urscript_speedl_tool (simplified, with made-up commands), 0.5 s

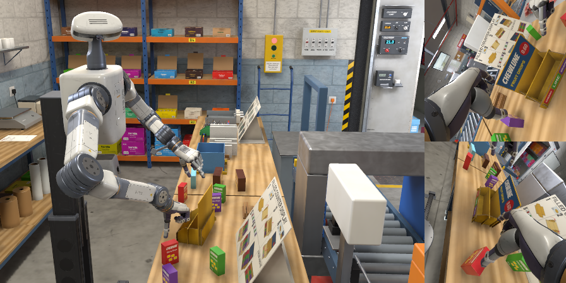R -131 767 1416, 6 99 9, 56 -11 82, 72, tips 15 -12 123, 15 106 123, 6 44 74, -10 40 66, -21 39 60. L -68 674 1711, 38 92 6, -69 24 69, 50, tips 15 -2 125, 15 -91 126, 7 -44 74, -10 -40 66, -21 -39 60. Base. Camera 890, 0 29 96, 100 -1 0

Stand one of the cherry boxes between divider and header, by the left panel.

right: speedl(in_tool([0.000, 0.000, 0.000, 0.00, 0.00, 0.00]), a=5)
right: rq_move(65)
right: set_thumb([0.000, 0.000, 0.000])
right: set_index([0.000, 0.000, 0.000])
right: set_middle([0.000, 0.000, 0.000])
right: set_ring([0.000, 0.000, 0.000])
right: set_little([0.000, 0.000, 0.000])
left: speedl(in_tool([-0.072, 0.198, 0.035, 0.34, -0.31, 0.93]), a=5)
left: rq_move(120)
left: set_thumb([0.000, 0.000, 0.000])
left: set_index([0.000, 0.000, 0.000])
left: set_middle([0.000, 0.000, 0.000])
left: set_ring([0.000, 0.000, 0.000])
left: set_little([0.000, 0.000, 0.000])
set_base([0.000, 0.000, 0.000])
